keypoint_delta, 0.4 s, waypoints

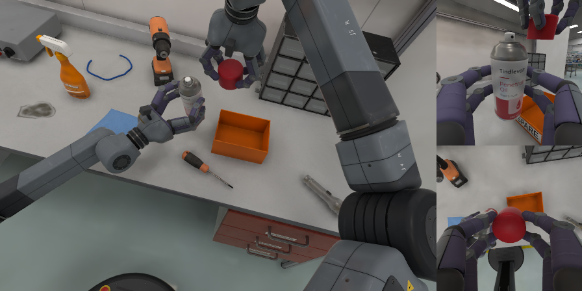R 83 381 480, 8 96 27, 95 1 -31, 46, tips 23 -32 175, 22 33 175, -22 31 175, -22 -30 175. L -9 506 503, 71 -22 67, 69 3 -72, 57, tips 22 37 175, 22 -39 175, -22 -39 175, -22 38 175. Camera 707, 11 82 55, 99 -14 0

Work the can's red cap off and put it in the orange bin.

R585591526487504463462509480t499531488i503454479m503456480r503543480 L369516477472532547480536511t500454480i500564466m500564466r500438467
